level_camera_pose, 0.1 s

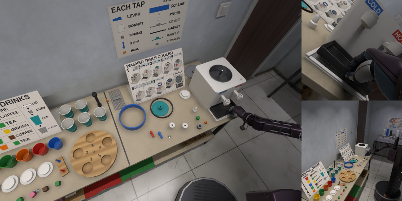R 560 946 500, -14 93 33, -39 -36 85, 0, tips 13 33 104, 19 45 105, 6 45 105, -9 36 47, -18 35 43. Base. Camera 988, 2 85 53, 100 -2 0
R640736375486593533461464585000t500500500i500500500m500500500r500500500l500500500 B500500500

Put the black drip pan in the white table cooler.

R640737375488593535460463584000t501511496i499494498m499494496r500499500
